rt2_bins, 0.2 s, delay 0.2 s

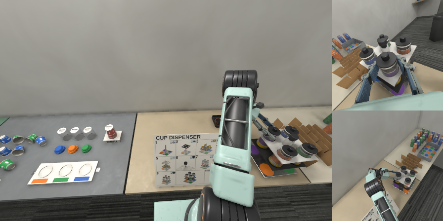R 390 -466 209, -62 -65 -44, -72 69 -1, 58. Base. Camera 2 130 774, 72 -4 -69, -6 -100 0

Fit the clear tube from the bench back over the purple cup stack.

0 128 128 126 128 128 128 158 128 128 128
